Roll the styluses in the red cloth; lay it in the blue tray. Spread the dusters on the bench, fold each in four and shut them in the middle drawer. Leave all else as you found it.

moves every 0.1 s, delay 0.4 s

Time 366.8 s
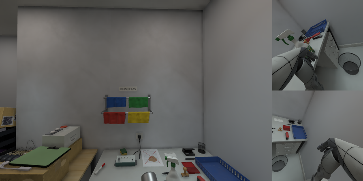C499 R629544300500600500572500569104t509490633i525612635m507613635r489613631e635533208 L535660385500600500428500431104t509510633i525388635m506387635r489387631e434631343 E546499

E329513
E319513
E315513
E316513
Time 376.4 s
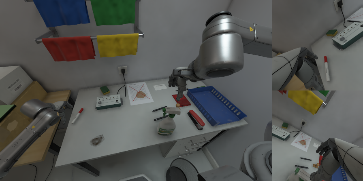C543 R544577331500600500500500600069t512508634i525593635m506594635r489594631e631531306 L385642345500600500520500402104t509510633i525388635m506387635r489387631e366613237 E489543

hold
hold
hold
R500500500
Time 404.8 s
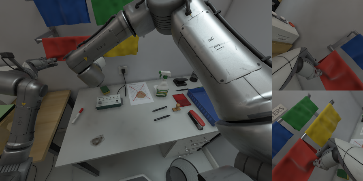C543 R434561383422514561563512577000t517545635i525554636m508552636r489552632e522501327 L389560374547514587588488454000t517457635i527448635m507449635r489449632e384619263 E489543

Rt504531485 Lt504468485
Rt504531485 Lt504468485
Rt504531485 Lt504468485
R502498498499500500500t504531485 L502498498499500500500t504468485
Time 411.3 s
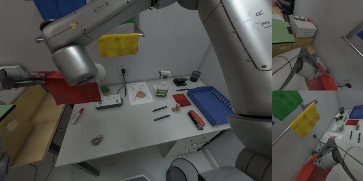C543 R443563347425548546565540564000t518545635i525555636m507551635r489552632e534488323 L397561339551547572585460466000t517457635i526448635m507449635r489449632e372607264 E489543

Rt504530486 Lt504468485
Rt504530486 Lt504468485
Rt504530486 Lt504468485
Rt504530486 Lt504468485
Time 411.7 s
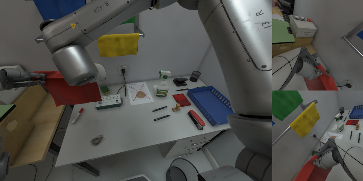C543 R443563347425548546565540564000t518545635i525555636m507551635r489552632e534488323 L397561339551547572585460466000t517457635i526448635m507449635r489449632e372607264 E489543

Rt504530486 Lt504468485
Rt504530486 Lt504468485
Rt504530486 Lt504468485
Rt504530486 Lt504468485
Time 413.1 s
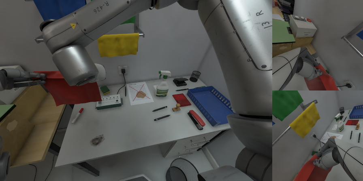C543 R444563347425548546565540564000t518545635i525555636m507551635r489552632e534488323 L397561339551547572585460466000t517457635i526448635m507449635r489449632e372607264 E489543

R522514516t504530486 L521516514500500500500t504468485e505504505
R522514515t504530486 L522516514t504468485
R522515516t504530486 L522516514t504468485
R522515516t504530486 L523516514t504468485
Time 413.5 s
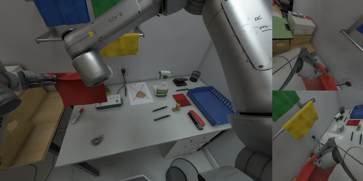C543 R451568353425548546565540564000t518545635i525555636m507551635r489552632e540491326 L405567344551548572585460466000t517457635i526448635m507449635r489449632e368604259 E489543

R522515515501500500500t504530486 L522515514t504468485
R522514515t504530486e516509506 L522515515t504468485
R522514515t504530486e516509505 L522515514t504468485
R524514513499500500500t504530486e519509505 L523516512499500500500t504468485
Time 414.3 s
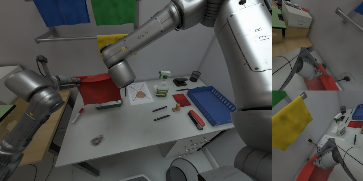C543 R467581366425547546564540565000t518545635i525555636m507551635r489552632e555498332 L422581357550548572585460466000t517457635i526448635m507449635r489449632e377610267 E489543

R526515509496500499500t504530486 L525515509496500499500t504468485e516503515
R526515509495500499500t504530486 L525515508496500499500t504468485
R526515509495500499500t504530486 L525515508496500499500t504468485
R525515508496500499500t504530486e519508500 L526515509496500499500t504468485
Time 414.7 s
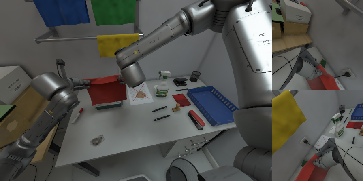C543 R477588371425550543565542563000t518545635i525555636m507551635r489552632e564502334 L431588361551550570585458468000t517457635i526448635m507449635r489449632e383612273 E489543

R525515508496500499500t504530486e518507499 L525515509496500499500t504468485e524506512
R525515509496500499500t504530486e518507498 L524515509496500500500t504468485e525507512
R525515509496500499500t504530486e518508498 L525515508495500500500t504468485e523506511
R525515509496500499500t504530486e517508498 L525515509496500499500t504468485e520502511
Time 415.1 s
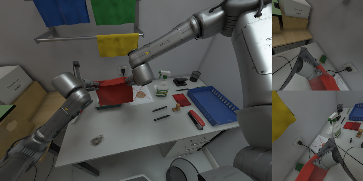C543 R487594374426554540565545561000t518545635i525555636m507551635r489552632e573505334 L442594365552554567584455471000t517457635i526448635m507449635r489449632e390614278 E489543

R524514508496500499500t504530486e515507498 L523514508496500499500t504468485
R515509505t504530486 L515509504t504469485
Rt504530486 Lt504469485
Rt504530486 Lt504469485
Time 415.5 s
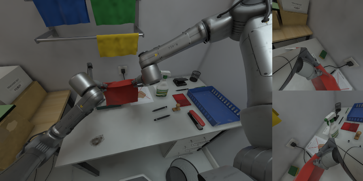C543 R497601378426557537566548558000t518545635i525555636m507550635r489552632e581508333 L452601369552557563584453474000t517457635i526448635m507449635r489449632e400616283 E489543

Rt504530486 Lt504469485
Rt504530486 L499499499t504469485
Rt504530486 Lt504469485
Rt504530486 L499500499t504469485
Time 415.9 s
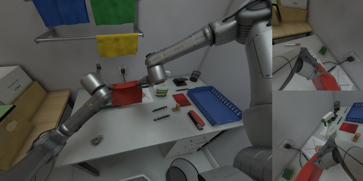C543 R504606381427558535566549556000t518546635i525555636m507550635r489552632e585509332 L458606371552559561584451476000t517457635i526448635m507449635r489449632e404617285 E489543

R499500499t504530486 L498500499t504469485
Rt504530486 Lt504469485
Rt504530486 L499499499t504469485
Rt504530486 Lt504469485
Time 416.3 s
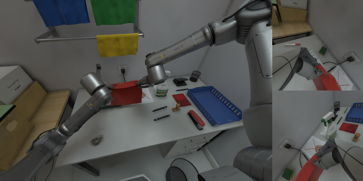C543 R504605381427559535566549556000t518546635i525555636m507550635r489552632e586509332 L458605371553559561584451475000t517457635i526448635m507449635r489449632e405617285 E489543

Rt504530486 Lt504469485
Rt504530486 Lt504469485
Rt504530486 Lt504469485
Rt504530486 Lt504469485
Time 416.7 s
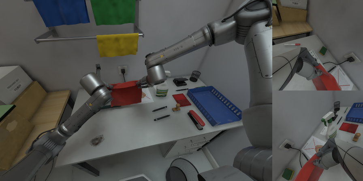C543 R504606381427559535566549556000t518546635i525555636m507550635r489552632e585509332 L458606371553559561584451475000t517457635i526448635m507449635r489449632e404617285 E489543

Rt504530486 Lt504469485
Rt504530486 Lt504469485
Rt504530486 Lt504469485
Rt504530486 Lt504469485
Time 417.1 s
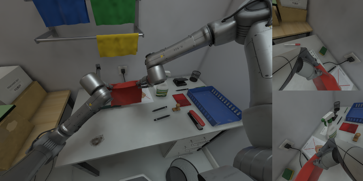C543 R504606381427559535566549556000t518545635i525555636m507550635r489552632e585509332 L458606371553559561584451475000t517457635i526448635m507449635r489449632e404617285 E489543

Rt504530486 Lt504469485
Rt504530486 Lt504469485
Rt504530486 Lt504469485
Rt504530486 Lt504469485
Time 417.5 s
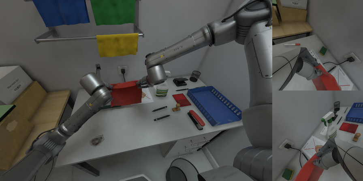C543 R504606381427559535566549556000t518545635i525555636m507550635r489552632e585509332 L458606371553559561584451475000t517457635i526448635m507449635r489449632e404617285 E489543

Rt504530486 Lt504469485
Rt504530486 Lt504469485
Rt504530486 Lt504469485
Rt504530486 Lt504469485
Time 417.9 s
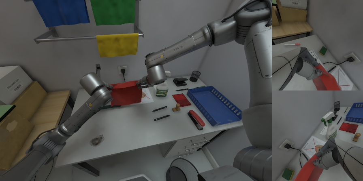C543 R504606381427559535566549556000t518545635i525555636m507550635r489552632e585509332 L458606371553559561584451475000t517457635i526448635m507449635r489449632e404617285 E489543

Rt504530486 Lt504469485
Rt504530486 Lt504469485
R500500498t504530486 L500500498t504469485
R500505496498500500500t504530486 L500505496498500499500t504469485
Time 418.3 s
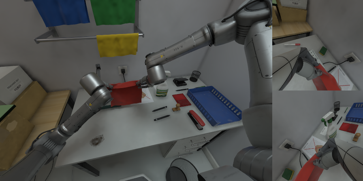C543 R504606381427559535566549556000t518545635i525555636m507550635r489552632e585509332 L458606371553559561584451475000t517457635i526448635m507449635r489449632e404617285 E489543

R501511493497500499500t504530486 L501511493497500499500t504469485
R502515491496500499500t504530486 L501515492496500499500t504469485
R502515491496500499500t504530486 L501515491496500499500t504469485
R502515491496500499500t504530486 L501515491496500499500t504468485
R502515491496500499500t504530486 L501515490496500499500t504469485
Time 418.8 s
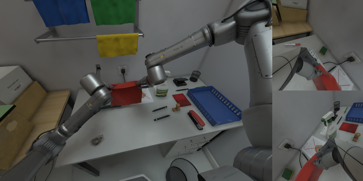C543 R504607380427559534566550556000t518546635i525555636m507550635r489552632e585510332 L458606371553559561583451476000t517457635i526448635m507449635r489449632e404617285 E489543

R502515487495500499500t504530486e495506504 L501516487496500499500t504469485
R503516483495500499500t504530486e496506504 L502516483495500499500t504469485
R503517481495500499500t504530486e497508504 L503517481495500499500t504468485
R504517480495500499500t504530486e498509504 L504517481495500499500t504468485
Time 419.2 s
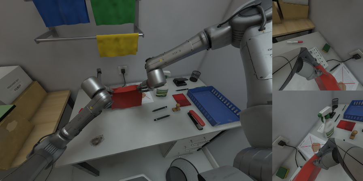C543 R505613377428562531567552553000t518546635i525555636m507550635r489552632e585513334 L458613368554562557583448478000t517457635i526448635m507449635r489449632e405621281 E489543

R504517481495500499500t504530486 L504517481495500499500t504468485
R504517481495500499500t504530486 L503516482494500499500t504469485e500506490
R504518481495500499500t504530486 L503517481494500499500t504469485e499507490
R504517481495500499500t504530486 L503517481495500499500t504468485
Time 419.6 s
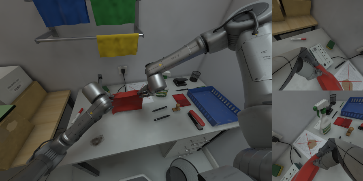C543 R506620371428565527568554550000t518546635i525555636m507550635r489552632e584516335 L459620362555564553582446482000t517457635i526448635m507449635r489449632e406624277 E489543

R504517481495500498500t504530486 L503517481495500499500t504468485
R504516481495500498500t504530486 L503517482495500499500t504468485
R504516481494500499500t504530486 L504518481495500499500t504468485
R504517481494500499500t504530486 L504517481495500499500t504468485
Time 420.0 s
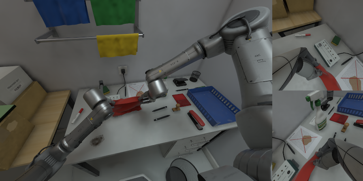C543 R507628364429567522568557546000t518546635i525555636m507550635r489552632e584520337 L461628354556568549581443486000t517457635i526448635m507450635r489449632e406628272 E489543

R504517481495500499500t504530486e495510504 L503517481494500499500t504468485
R503517481495500499500t504530486 L503516482495500499500t504468485
R503517481495500499500t504530486 L503517481495500499500t504468485e499505488
R504517481495500499500t504530486 L503517481495500499500t504468485
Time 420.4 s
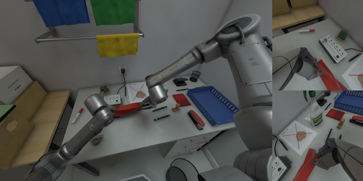C543 R509635356431570517570559541000t518546635i525555636m507550635r489552632e583524338 L462635347557570544580441490000t517457635i526448635m507449635r489449632e407632266 E489543

R504517481495500499500t504530486 L503517481495501499500t504468485
R504517481495500499500t504530486 L504517481495501499500t504468485
R504517481495500499500t504530486 L504517481494500499500t504468485
R504517481495500498500t504530486 L503517482494500499500t504468485
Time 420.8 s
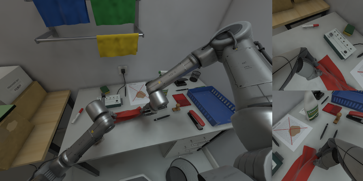C543 R510642349431572512570561537000t518546635i525555636m507550635r489552632e582529340 L464642339558572539579439495000t517457635i526448635m507449635r489449632e408635260 E489543

R504517481495499498500t504530486e495513503 L503517482495500499500t504468485
R504516481495500499500t504530486e494511503 L503517481495500500500t504468485
R504513479496500499500t504530486e496513502 L504513479496500500500t504468485
R505509477497500499500t504530486e499513501 L504509477t504468485
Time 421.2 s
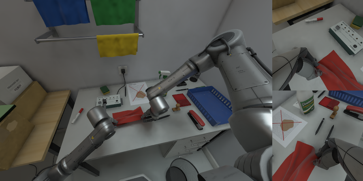C543 R512650342432573507571562532000t518546635i525555636m507550635r489552632e582535341 L465650332559574533578438499000t517457635i526448635m507449635r489449632e408638254 E489543

R505507475t504530486e502512501 L504507475498500499500t504468485
R505506475498500500500t504530486e502513500 L504507475t504468485
R504507476t504530486e502515500 L505507476498500500500t504468485
R505507477t504530486e501515500 L505507477t504468485
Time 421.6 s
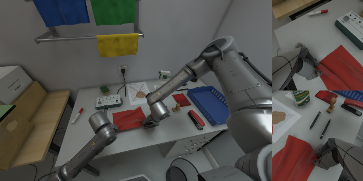C543 R514657334434575502572563528000t518546635i525555636m507550635r489552632e580540342 L467657324559575528578437503000t517457635i526448635m507449635r489449632e409640248 E489543

R503504485499500500500t504530486 L503503485499500500500t504468485
Rt504530486 Lt504468485e498499497
Rt504530486 Lt504468485
Rt504530486 Lt504468485
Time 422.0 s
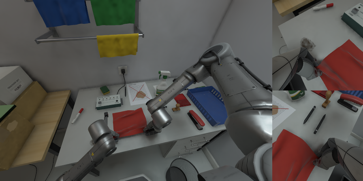C543 R516660324434575500572564527000t518546635i525555636m507550635r489552632e581546342 L469660314560576527578437504000t517457635i526448635m507449635r489449632e409642240 E489543

Rt504530486 Lt504468485
Rt504530486 Lt504468485
Rt504530486 Lt504468485
Rt504530486 Lt504468485
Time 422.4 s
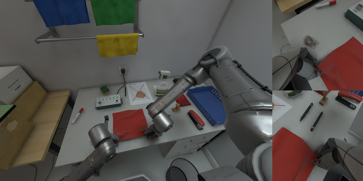C543 R516661320434575500572564526000t518546635i525555636m507550635r489552632e581548342 L470661311560576526578437505000t517457635i526448635m507449635r489449632e409642238 E489543

Rt504530486 Lt504468485
Rt504530486 L500500499t504468485
Rt504530486 Lt504468485
Rt504530486 Lt504468485
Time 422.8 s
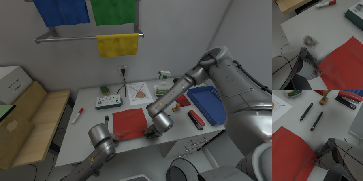C543 R516661320434575499572564526000t518546635i525555636m507550635r489552632e581548342 L470661311560576526578437505000t517457635i526448635m507449635r489449632e409642238 E489543

Rt504530486 Lt504468485
Rt504530486 Lt504468485
Rt502523489i496486493m499497497r500503500 Lt503476489i496510495m499503497r500497500
Rt499503497i499501499m500509501r500507500 Lt500494496i499494501m499491500r500489501
Rt497486500i500508499m500519503r500518500 Lt498510499i500485500m500479502r500485500
Rt497482500i501515500m501519501r500515500 Lt498515500i498482500m499483501r500482501
Rt497482501i501517500m499516500r500508499 Lt497517501i499485499m500487500r500490499
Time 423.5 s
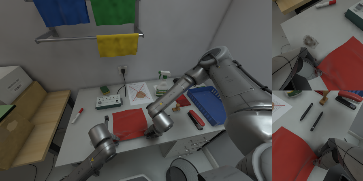C543 R516661320434575499572564527000t518546635i525555636m507550635r489552632e581548342 L470661311560576526578437505000t517457635i526448635m507449635r489448632e409642238 E489543

Rt499493500i500510500m499506499r500505500 Lt499508501i499492500m500496499r500494499
Rt500499500i500502499m499502500 Lt500502500i500498500
R500499499i500498500 Lt500499500i500501500r500499500
R507499500t500501500 L493499498i500501500
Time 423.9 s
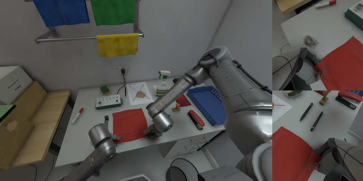C543 R516661320434575499572564526019t516532634i525567636m507568636r489568631e581548342 L470661311560576526578437505019t516467634i526432635m506430636r489431632e409642238 E489543

R515498501r500501500 L486498496
R520498501 L481498494
R520497502 L480497493
R518488505 L478489500504500501500
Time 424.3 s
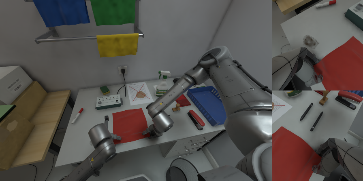C543 R517661320434575499572564526027t515529634i525572635m506572635r489572631e581548342 L470661311560576526578437505027t515471634i525428635m507428635r489428631e409642238 E489543

R516475510e514467492 L477478509509500502500e480491502
R514467512 L477471515511500502500e478489507
R513466513 L477470516512501502500
R511477512502495498500e512473489 L480475514510506504500
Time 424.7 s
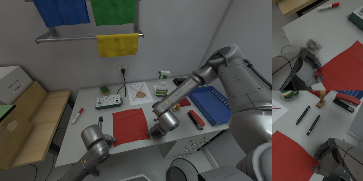C543 R524660322434575499572564526026t515529634i525572636m506572635r489572631e588545340 L462660309560576526578437505026t515471634i525428635m507428635r489428631e404641234 E489543

R508490510504489496500e507489494 L484481512507511508500
R506498510506485494500e503499498 L487485511505515510500
R505500510506484494500e502500499 L488486510504516510500
R505500509506484495500e504501498 L488486510504516509500
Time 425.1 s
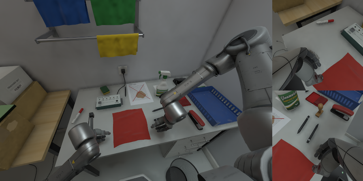C543 R530648327434575500572564527026t515529634i525572636m506572635r489572631e595531335 L452649315558573537580440494026t515471634i525428635m507428635r489428631e396637235 E489543

R505499508506484495500e502498499 L488485510504516509500
R506499509506485495500e501499499 L488486509504516509500
R505500509506485494500e506503498 L488486509504516509500
R505500509506484494500 L487486510504516510500
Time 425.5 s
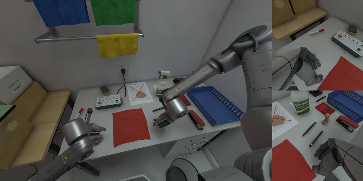C543 R533647331441580492569555546026t515529634i525572636m506572635r489572631e597528333 L447643320555578530583452473026t515471634i525428635m507428635r489428631e387631240 E489543

R506500509506484495500e504501498 L488486510504516510500
R505499509507485495500e505502498 L488486509504516509500
R505500508507485495500e505503498 L488486509505516509500
R505500508506485495500e504502498 L488486509505516509500
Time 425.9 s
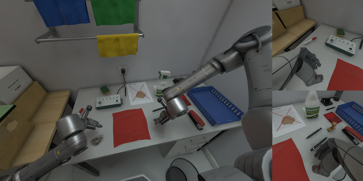C543 R536647335450585487561546565026t515529634i525572636m506572635r489572631e599528332 L442638324550584522580465452026t515471634i525428635m507428635r489428631e377622245 E489543

R506499508506484494500e506502497 L488486509504516510500
R506499508506484494500e506502497 L488486509504516510500
R506500508506485495500e506503497 L489486510504516509500
R505500508506485495500e506504497 L489486509504516509500
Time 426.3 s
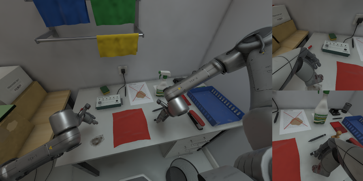C543 R538648338459590484547535581026t515529634i525572636m506572635r489572631e601528331 L437633328543589517571479433026t515471634i525428635m507428635r489428631e369613248 E489543

R505500509507485495500e506503497 L488486509505516509500
R505500509507484495500e508504496 L488486509505516509500
R505499508506484495500e509504495 L488486509504516509500
R506499507506484495500e510506494 L489486509504516510500
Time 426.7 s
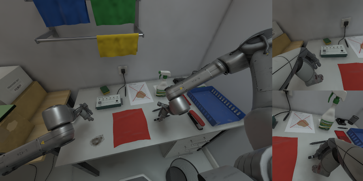C543 R541648342470594484530525592026t515529634i525572636m506572635r489572631e604529330 L431628332533593513556491417026t515471634i525428635m507428635r489428631e362603250 E489543

R506500508506485495500e511506494 L489486509505516510500
R506500508506485495500e508505495 L489486508504516509500
R506500508506485495500e506503496 L488486508504516509500
R505500507506484495500e507505495 L488486508504516509500
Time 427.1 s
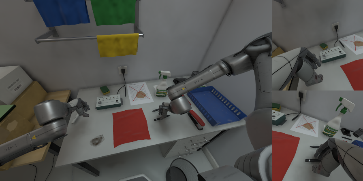C543 R544648346481597486510516598026t515529634i525572636m506572635r489572631e607530328 L426622336523597512536503407026t515471634i525428635m507428635r489428631e357593249 E489543

R505500507506484495500e509506494 L489486508505516509500
R506500507506485495500e510508493 L489486509505516509500
R506500508507485495500e511506493 L489487508504516509500
R504500505505489496500e508505495 L492490505503511506500
